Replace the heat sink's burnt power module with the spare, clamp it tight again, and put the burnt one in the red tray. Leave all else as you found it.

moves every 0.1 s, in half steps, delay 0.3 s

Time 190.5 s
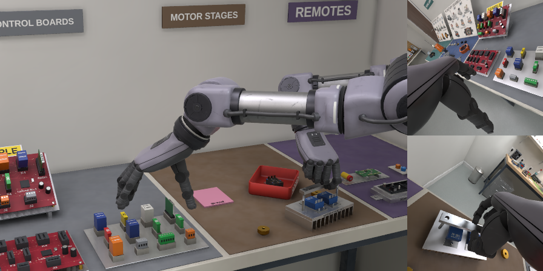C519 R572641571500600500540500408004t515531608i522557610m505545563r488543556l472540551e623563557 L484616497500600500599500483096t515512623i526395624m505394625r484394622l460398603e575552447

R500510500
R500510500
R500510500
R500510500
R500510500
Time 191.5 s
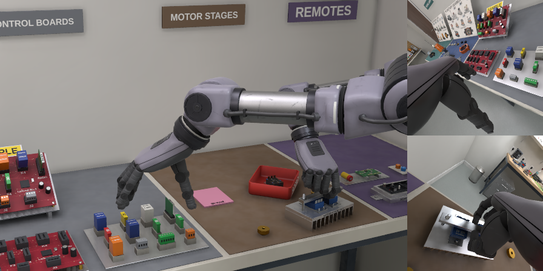C519 R572646571500600500540500408004t515531608i522557609m505545563r488543556l472540551e620563555 L484616497500600500599500483096t515512623i526395624m505394625r484394622l460398603e575552447

hold
Rt502507497i500493496
R500498500t501502499i500497499
Rt500499500i500501500
R500494500
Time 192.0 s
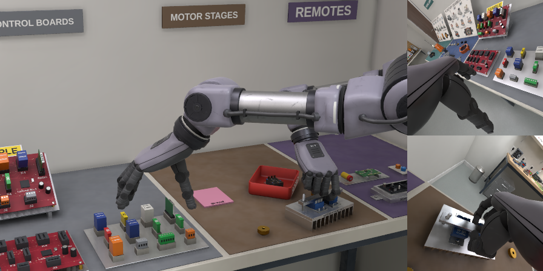C519 R572647571500600500540500408004t515531608i522557609m505545563r488543556l472540551e619563555 L484616497500600500599500483096t515512623i526395624m505394625r484394622l460398603e575552447

R500476500t500499500i500501500
R500458500i500501500
R501450501t500497500i500505500m500499503r500499503l500499502
R500452500t500495500i501507500m500499507r500498506l500499504
R500472500t500497500m500498507r500497507l501498505
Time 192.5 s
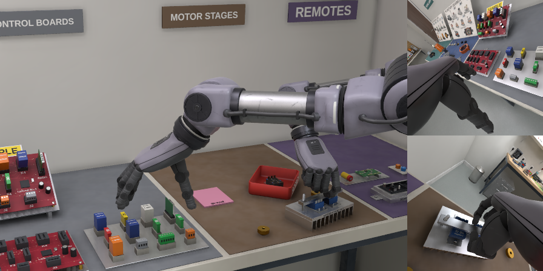C519 R572644571500600500540500408007t515530608i522558610m505545563r488543556l472540551e620563556 L484616497500600500599500483096t515512623i526395624m505394625r484394622l460398603e575552447

Rm500500506r500498506l500499505
Rt500501500i500501500m500500505r500499504l500499504
R500500500m500501503l500500503
Ri500501500
Rt500498504i500505506m500500505
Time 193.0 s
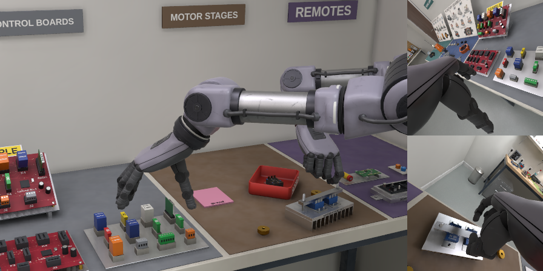C519 R572637571500600500540500408013t515526608i523565610m505543571r489540564l473538557e626563558 L484616497500600500599500483096t515512623i526395624m505394625r484394622l460398603e575552447

Rt499488512i501516514m500503522
Rt500473515i502530514m500525542
Rt500467509i503529507m500549542
Rt501476503i502521500m500556526r500500501
Rm500535507
Rt500495499m500518500
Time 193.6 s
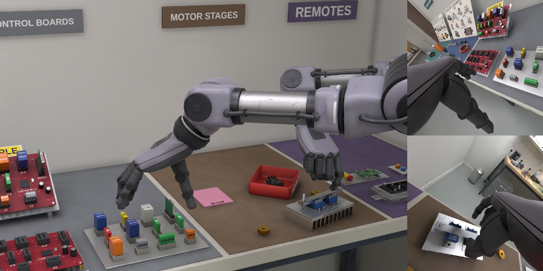C519 R572636571500600500540500408038t515513621i524585624m505548600r489540565l473538559e626563558 L484616497500600500599500483096t515512623i526395624m505394625r484394622l460398603e575552447

hold
hold
R496486499500502500500
R489472494500506500500t500501500i500498500m500497500
R466472480500516500500t500505501i499495501m500494500
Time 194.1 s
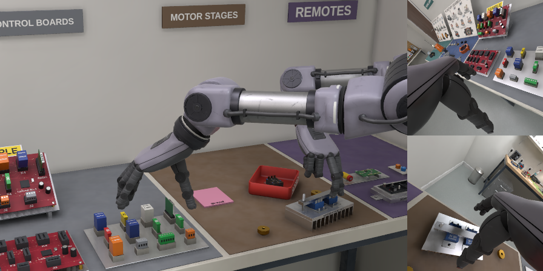C519 R572636571500600500540500408096t515488623i526606624m505606625r489540566l473538559e626563558 L484616497500600500599500483096t515512623i526395624m505394625r484394622l460398603e575552447

R442484461500528500500t500508501i499493501m500491500
R413492443499544501500t500510501i499491501m500490501
R395496433499554501500t500510500i499490500m500489500
R393500431500554500500t500510500i499490500m500489500
R399502434500550500500t500510500i499490500m500489500
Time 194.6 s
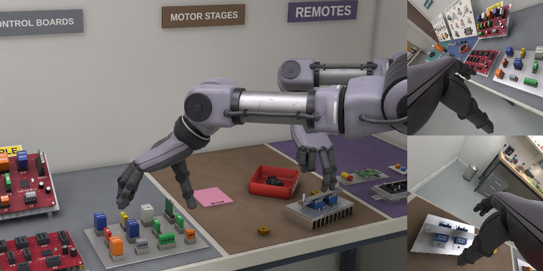C519 R566632567500600500530500405093t515493624i525601625m505600625r489540566l473538559e624563557 L484616497500600500599500483096t515512623i526395624m505394625r484394622l460398603e575552447

R421508448500540500500t500511500i499490500m500490500
R448520467501526501500t500511500i499489500m500490500
R473552484501514501500t500511500i499489500m500489500
R490580493t500509500i500495500m500495500
R499580499t500502500i500495500m500496500
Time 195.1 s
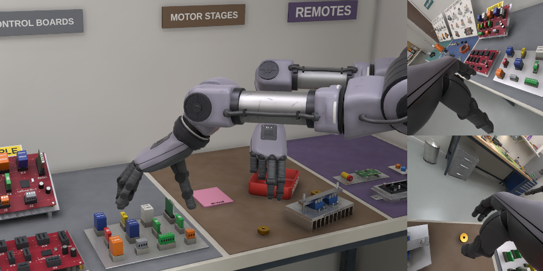C519 R541632551501600500487500401059t515509624i524584626m505583625r489540566l473538559e612564547 L483616497500600499599500483096t515512623i526395624m505394625r484394622l460398603e575552447

R500560500t500502500
R500532503t500502499i500497499m500497499r500500499
Rt499500500i500499500m500499500r500500499
R500500500t500501500i500499500m500499500
Rt500506499i500497499m500497499r500500499l500500499
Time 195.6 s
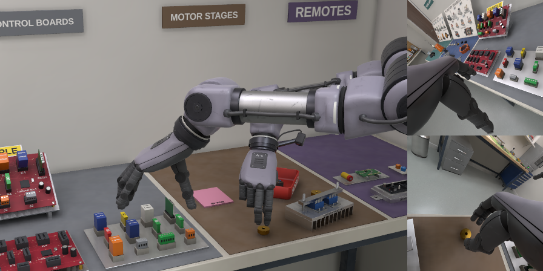C519 R537648549500600500481500402038t515520624i523572626m505573625r489540566l473538559e601561544 L484616497500600500599500483096t515512623i526395624m505394625r484394622l460398603e575552447

R500502500t500501500i500501500m500500501r500500501l500500501
R500512500500502500500m500502500r500500501l500500501
R501522499t500499501i500500501m500500501
R501528499t500504500i500495500m500495500
R500524500m500495500
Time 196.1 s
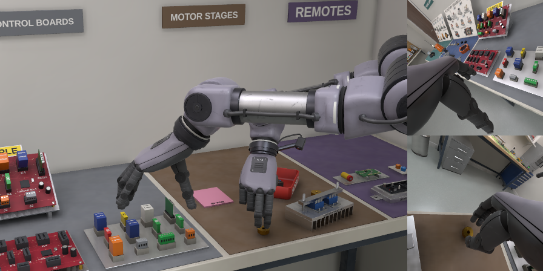C519 R537649549500600500481500402031t515524624i523569625m505570624r489540565l473538559e601561544 L484616497500600500599500483096t515512623i526395624m505394625r484394622l460398603e575552447

R500516500t500505500i499494500m500494500l500500499
Ri500495500m500495500
Rt500503500i500495500m500495500
Rt500499500i499494500m500499500
Rt501506499i500497499m500497499r500500499
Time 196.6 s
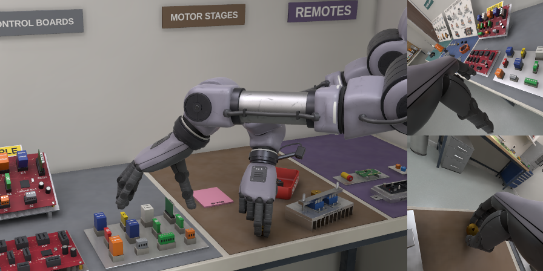C519 R538655549500600500480500402024t515527624i522566625m505566625r489540566l473538560e595558544 L483616497500600500599500483096t515512623i526395624m505394625r484394622l460398603e575552447

Rt501514496i500495498m500494497r500500497l500500498
Rt501515496
Rr500500497l500500497
Ri499493498m500493498r500500497
Rt501513497r500500497l500500498
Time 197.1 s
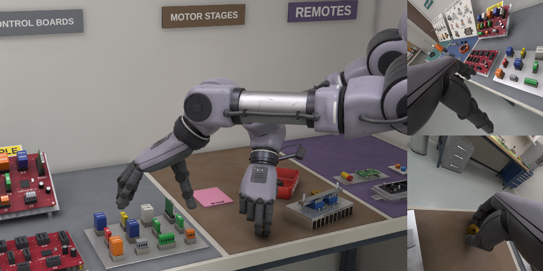C519 R538655549500600500480500402020t515528624i522562625m505563625r489540565l473538559e595558544 L484616497500600500599500483096t515512623i526395624m505394625r484394622l460398603e575552447

R499496501m500492497r500500497l500500498
R499480501499500501500t501514497r500501497l500500498
R500458500t501515496r500501497l500501498
R501424501i499493498l500501498
R503400500t501517495i499492497m500491496r500501498l500501498
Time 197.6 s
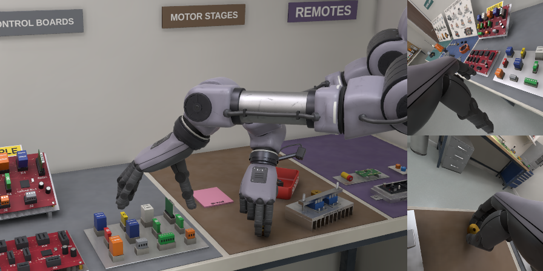C519 R538655549500600500480500402019t515529624i522562625m505563626r489540560l473538555e595558544 L484616497500600500599500483096t515512623i526395624m505394625r484394622l460398603e575552447

R508406506500496500500t502518494i499491497
R518434510500488500500r500501499l500501499
R539470526499470499500r500501499
R563494542499452499500l500501499
R584510555499440499500
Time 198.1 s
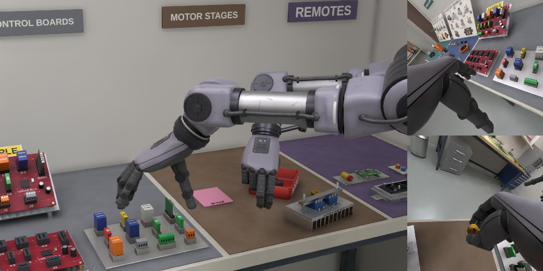C519 R538637549499600500481500402018t515529624i522562625m505562625r488542556l473539552e610564545 L484616497500600500599500483096t515512623i526395624m505394625r484394622l460398603e575552447

R591514556500436500500
R575514545500448500500
R545508529501466499500
R520504514500484497500
hold
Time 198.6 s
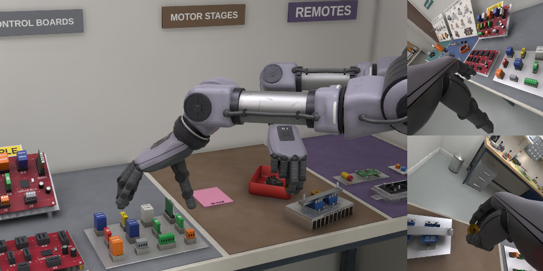C519 R555634559499600499522500403018t515529624i522562625m505562625r488543555l472540551e616564551 L484616497500600500599500483096t515512623i526395624m505394625r484394622l460398603e575552447

R501500501
hold
hold
R501500499
R503502497503498500500
R503506497
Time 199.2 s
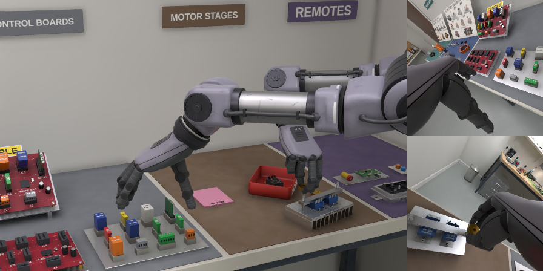C519 R561635563500600499537499407018t515529624i522562625m505562625r488543555l472540551e617564552 L484616497500600500599500483096t515512623i526395624m505394625r484394622l460398603e575552447

R501510499
R499510501
R500510500
R499512499
R500512500
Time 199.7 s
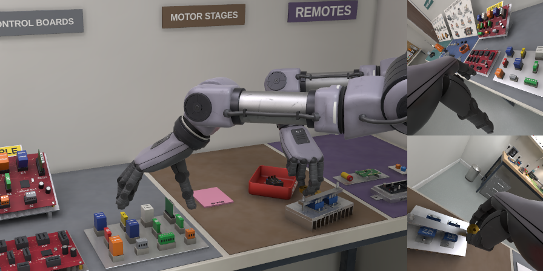C519 R562637563500600501538500407018t515529624i522562625m505562625r488543555l472540551e617564551 L484616497500600500599500483096t515512623i526395624m505394625r484394622l460398603e575552447

R500512500
R500510500
hold
hold
hold
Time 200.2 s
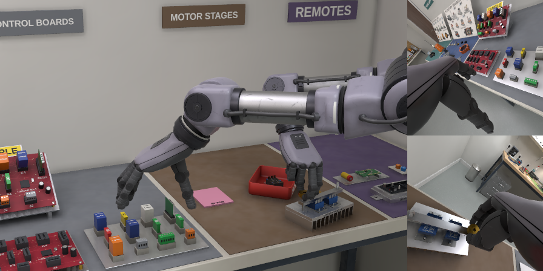C519 R561640563500600500538500407018t515529624i522562625m505562625r488543555l472540551e615564551 L484616497500600500599500483096t515512623i526395624m505394625r484394622l460398603e575552447

R501502499500522500500
R501502499500548500500t501518494
R501502499499582501500
R501502499500608503500
R500502497500624503500
R500502497499628501500
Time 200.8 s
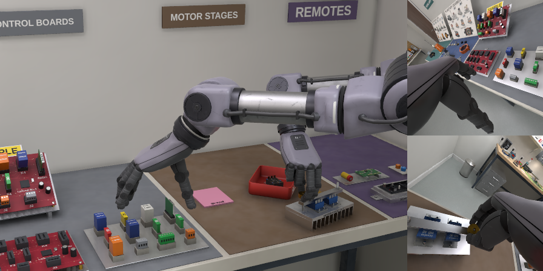C519 R561640563500600501523501403018t515529624i522562625m505562625r488543555l472540551e619564552 L484616497500600500599500483096t515512623i526395624m505394625r484394622l460398603e575552447

R499502499499624501500
R499502499500624503500
R499502499500622503500
R497502500501618501500
R497502500501614501500
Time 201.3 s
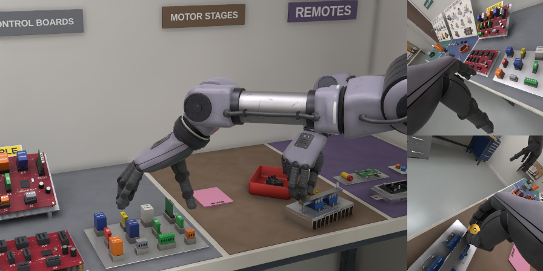C519 R561640562501600500429501430018t514530624i522561625m505563625r488543555l472540551e647564555 L484616497500600500599500483096t515512623i526395624m505394625r484394622l460398603e575552447

R499502501503608500500
R499502501503606500500
R499502501503606500500
R499502501503612500500
R499502501503618500500
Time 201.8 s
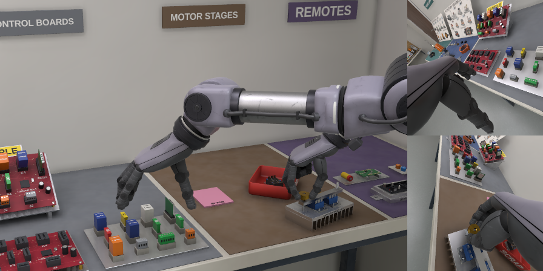C519 R561640562500600499401500514018t514530624i522561625m505563625r488543555l472540551e657568533 L484616497500600500599500483096t515512623i526395624m505394625r484394622l460398603e575552447

R500502503501622499500
R500502503501628499500
R501502501501628499500
R501502501501628499500
R504502501500626497500
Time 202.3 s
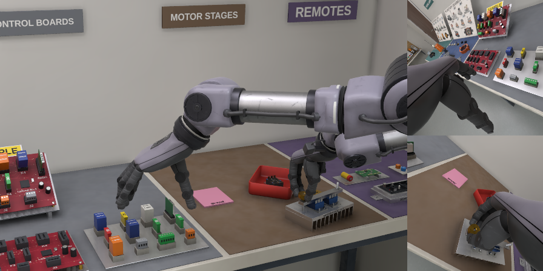C519 R560640563500600499466501594018t514530624i522561625m505563625r488543555l472540551e644570516 L484616497500600500599500483096t515512623i526395624m505394625r484394622l460398603e575552447

R503502500499626496500
R503500500499620496500
R504500499500596497500
R503500497499564499500t502512497i500495499m500492498
R501498499499534499500t501504499i500499499m500498499
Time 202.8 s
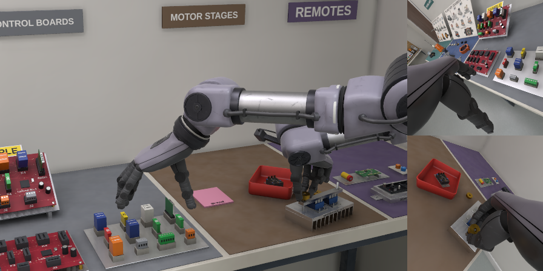C519 R560641564499600500569501572018t514530624i522561625m505563625r488543555l472540551e617569520 L483616497500600500599500483096t515512623i526395624m505394625r484394622l460398603e575552447

Rt499500500i500501500m500501500
R501498499t500499500
Rm500501500
Ri500501500
Rt500498500i500503500m500503500
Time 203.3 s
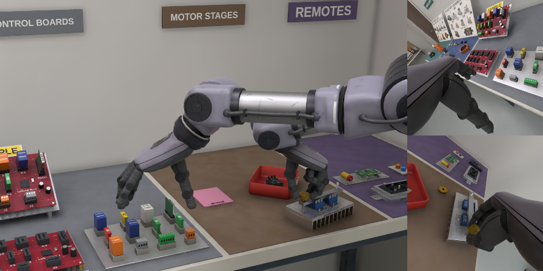C519 R561640564500600500596500529020t514528624i522562625m505564625r488543555l472540551e606566527 L484616497500600500599500483096t515512623i526395624m505394625r484394622l460398603e575552447

Rt500493500i501509500m500507500r500499503l500499503
Rt500493500r500498506l500499504
Rt500496500r500497507l500499504
R499500499500488500500t501500500r500499506l500499505
R499500499499468501500r500500504l500499504
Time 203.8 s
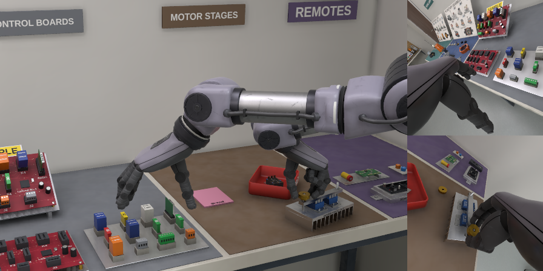C519 R561640564500600500596500529032t514523624i522569625m505570626r488542557l472539552e606566526 L484616497500600500599500483096t515512623i526395624m505394625r484394622l460398603e575552447

R500500497499438501500t500501500r500500503l500499503
R501498499500406500500r500500502
R501498499500384500500l500500501
R500496497500376500500
R500496500501376501500
